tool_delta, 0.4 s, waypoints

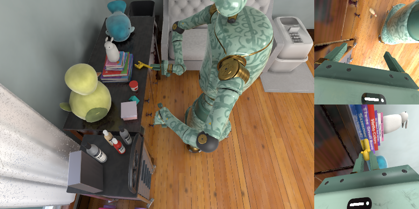R -100 952 937, -99 1 17, 0 -100 0, 17. L -21 1032 506, -2 97 26, 100 1 2, 110. Camera 1833, -5 84 53, 100 6 0

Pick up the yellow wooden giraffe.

R499528498509500500483 L500500500
